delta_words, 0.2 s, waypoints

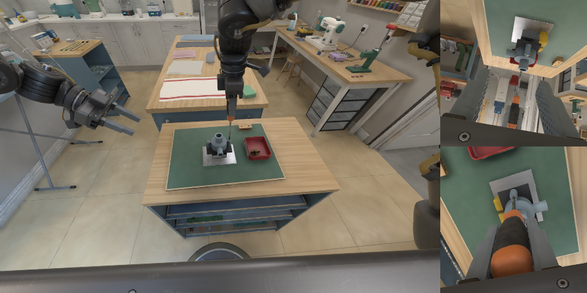R 39 298 419, 2 100 0, 4 0 -100, 29. L -274 309 351, 75 66 3, -5 0 100, 52. Base. Head -2 50. Camera 568, 0 76 65, 100 0 0

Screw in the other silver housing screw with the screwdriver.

R down 2 ccw 25 close 29 L left 1 away 1 tipaway 0 B500500500 E497499
